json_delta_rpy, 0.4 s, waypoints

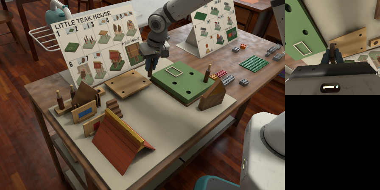R 603 -128 124, 14 -11 -98, 67 74 1, 19. Base. Camera 346 620 651, 27 -71 -66, -92 -40 5

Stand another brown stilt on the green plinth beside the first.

{"arm": {"position": {"x": -110.9, "y": -104.7, "z": 6.2}, "rotation": {"roll": -0.1, "pitch": 0.2, "yaw": -0.1}, "grip": 0.00}}
